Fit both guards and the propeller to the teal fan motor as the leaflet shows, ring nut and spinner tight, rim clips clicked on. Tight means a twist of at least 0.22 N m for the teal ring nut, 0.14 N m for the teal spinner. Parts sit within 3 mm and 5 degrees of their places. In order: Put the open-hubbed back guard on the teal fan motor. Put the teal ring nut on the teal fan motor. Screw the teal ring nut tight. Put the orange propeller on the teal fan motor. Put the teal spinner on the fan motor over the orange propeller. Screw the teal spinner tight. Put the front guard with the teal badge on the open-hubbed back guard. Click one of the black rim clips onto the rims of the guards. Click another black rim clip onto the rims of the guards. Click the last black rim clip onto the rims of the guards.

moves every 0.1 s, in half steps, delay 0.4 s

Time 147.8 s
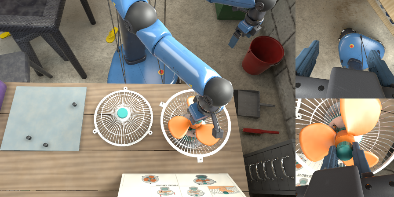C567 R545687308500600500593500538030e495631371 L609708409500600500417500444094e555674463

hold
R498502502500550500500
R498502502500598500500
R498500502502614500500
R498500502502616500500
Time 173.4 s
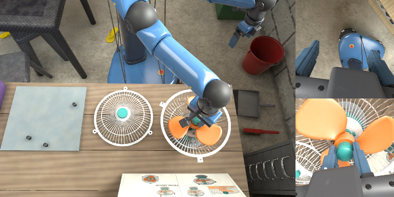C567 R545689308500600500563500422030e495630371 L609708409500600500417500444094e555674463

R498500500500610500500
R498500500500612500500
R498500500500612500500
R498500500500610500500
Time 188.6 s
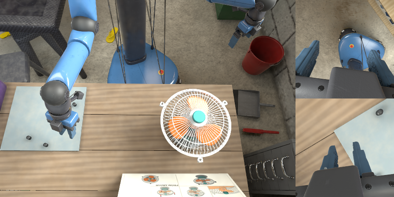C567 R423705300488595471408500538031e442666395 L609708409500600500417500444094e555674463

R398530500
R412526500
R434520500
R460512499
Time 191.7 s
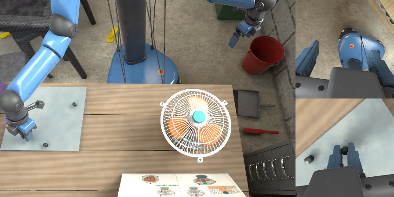C567 R378723302483594470413500549014e425661390 L609708409500600500417500444094e555674463

hold
R522492505
R551484509500498500500
R577478513500490500500
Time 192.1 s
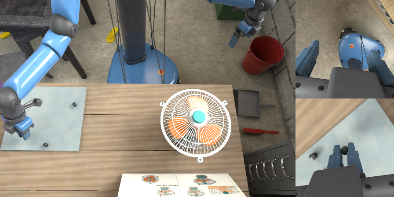C567 R378719302483594470413500549014e425661390 L609708409500600500417500444094e555674463

R593474514500482500500
R601472516500474500500
R601472516500470498500
R601472516500466498500
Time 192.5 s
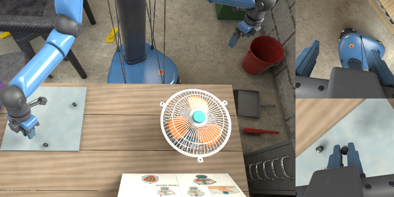C567 R388716303484594470411500546014e430664394 L609708409500600500417500444094e555674463

R603472515502464498500
R603472515502460500500
R603470515500458500500
R603468517500456498500
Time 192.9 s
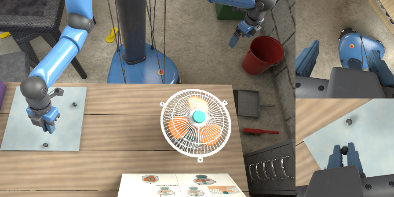C567 R408710306490594467404500529014e437668400 L609708409500600500417500444094e555674463

R603466517500454498500
R601466518502454498500
R601466518502454500500
R603464515500454500500
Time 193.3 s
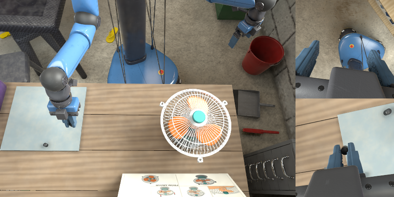C567 R431704310500594465400499499014e443670406 L609708409500600500417500444094e555674463

R603464517500454498500
R601464520502454498500
R601466520502456498500
R603468519500460498500
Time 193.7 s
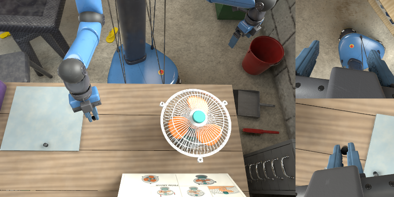C567 R453696314511594468406499465014e447670407 L609708409500600500417500444094e555674463

R601472520500462500500
R601480520500464500500
R603486519500466498500
R603492519500472498500
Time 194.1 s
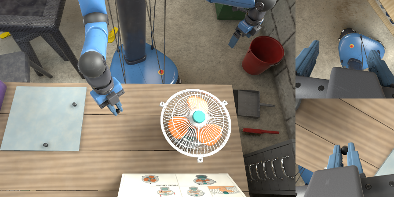C567 R476688318522594474423500436014e451669404 L609708409500600500417500444094e555674463

R597496518500476500500
R577500515500484500500
R553502511
R526502506500498498500
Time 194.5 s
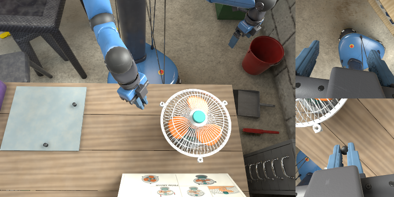C567 R499685322528594480443500418014e458668400 L609708409500600500417500444094e555674463

hold
hold
hold
hold
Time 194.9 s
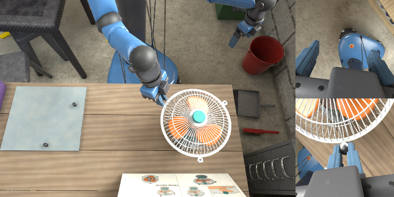C567 R515685325529594483451500413014e464666398 L609708409500600500417500444094e555674463

hold
R502506500
R502514500
R500516500
R498512500
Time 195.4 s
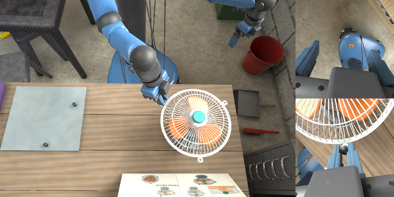C567 R515685325530594483452500413014e465666398 L609708409500600500417500444094e555674463

R498510500
R498514500
R500514500
R500510500
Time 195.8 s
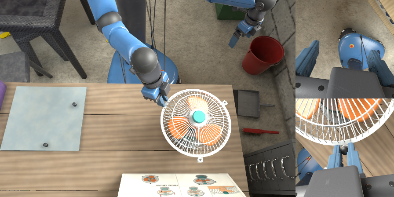C567 R515687325530594483452500413014e464666399 L609708409500600500417500444094e555674463

hold
hold
hold
R500506500502502502500
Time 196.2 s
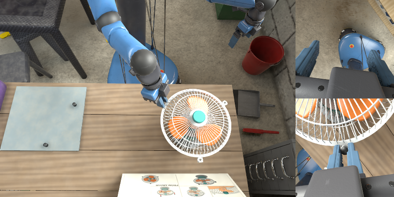C567 R515689325530594483452500413014e464666400 L609708409500600500417500444094e555674463

R500502500
R500500500
R500496500
hold
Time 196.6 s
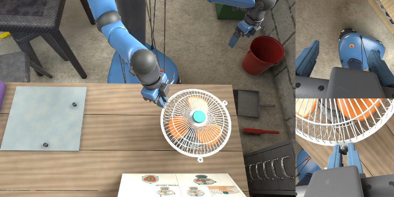C567 R515689325530594483452500413014e464666400 L609708410500600500417500444094e555673463

hold
R500496500500500500514
hold
hold
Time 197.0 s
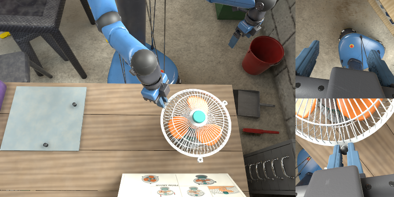C567 R515689325529594484451500413014e464666399 L609708409500600500417500444094e555674463

hold
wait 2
R496490502
R488470505
R468470506
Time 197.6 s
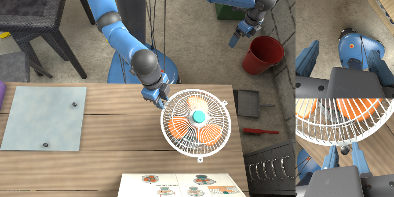C567 R515689325529594484451500413028e464666399 L609708409500600500417500444094e555674463

R439490510
R413512514500504500504
R401526512502510502500
R399534512504518506500
